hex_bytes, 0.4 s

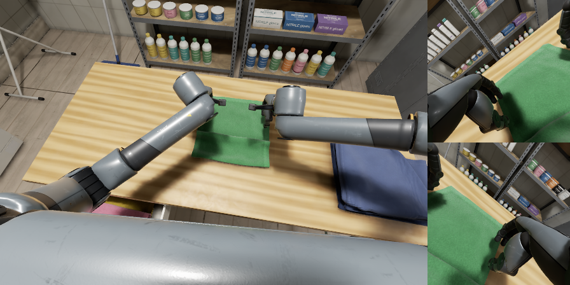R 189 607 424, -2 100 -8, 15 9 98, 38, tips 17 19 124, 26 74 125, 6 74 125, -15 74 121. L -31 608 461, 0 100 -9, -15 -9 -98, 38, tips 17 -20 124, 26 -74 125, 6 -74 124, -15 -75 121. Base. Head 5 62. Camera 1483, 0 88 47, 100 0 0

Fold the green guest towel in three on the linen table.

7E75FC8A375B7FD7F59AD8008008008008008008008008008057F28007F19DB8968A27E580B9B1800800800800800800800800800800800800800800800800800
